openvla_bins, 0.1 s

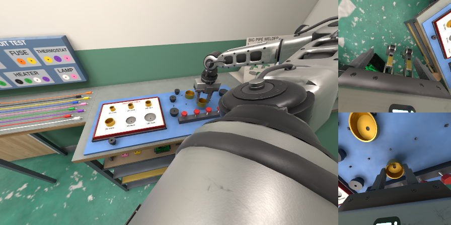R 178 -63 603, 0 69 72, 100 -4 4, 46. L -338 108 114, 0 70 72, 60 -58 56, 110. Base. Head -53 46. Camera 1214, 0 -70 -72

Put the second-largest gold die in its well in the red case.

112 129 123 128 125 125 82 128 128 128 128 128 128 255 128 128 128 128 128
